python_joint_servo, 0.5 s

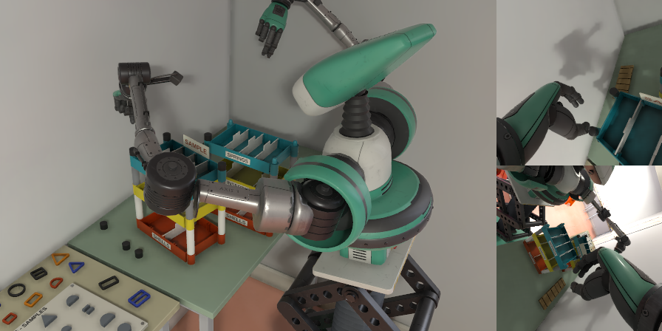R joints 121 67 -74 74 136 -111 -85, 447 -345 434, 28 17 -95, -37 93 6, 16, tips 15 31 124, 24 63 126, 6 62 126, -10 41 66, -22 39 60. L joints 110 34 -80 78 93 -68 1, 621 71 324, 7 0 -100, -71 70 -5, 39, tips 15 -19 125, 23 -74 126, 6 -74 126, -10 -40 66, -22 -39 60. Torso joints 222. Base. Camera -197 1023 978, 38 -75 -53, -88 -47 3
right.servo_j([2.112, 1.162, -1.297, 1.286, 2.378, -1.938, -1.484])
right.gripper.move(0.016)
right.move_thumb(0.015, 0.031, 0.124)
right.move_index(0.024, 0.063, 0.126)
right.move_middle(0.006, 0.062, 0.126)
right.move_ring(-0.010, 0.041, 0.066)
right.move_little(-0.022, 0.039, 0.060)
left.servo_j([1.914, 0.594, -1.396, 1.368, 1.615, -1.181, 0.018])
left.gripper.move(0.039)
left.move_thumb(0.015, -0.019, 0.125)
left.move_index(0.023, -0.074, 0.126)
left.move_middle(0.006, -0.074, 0.126)
left.move_ring(-0.010, -0.040, 0.066)
left.move_little(-0.022, -0.039, 0.060)
torso.move(0.222)
base.move(0.000, 0.000, 0.000)

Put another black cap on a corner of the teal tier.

right.servo_j([2.111, 1.157, -1.297, 1.281, 2.371, -1.940, -1.488])
right.move_little(-0.021, 0.039, 0.060)
left.servo_j([1.831, 0.571, -1.368, 1.048, 1.691, -1.136, -0.369])
left.move_thumb(0.015, -0.019, 0.124)
left.move_middle(0.006, -0.075, 0.126)
left.move_little(-0.021, -0.039, 0.059)
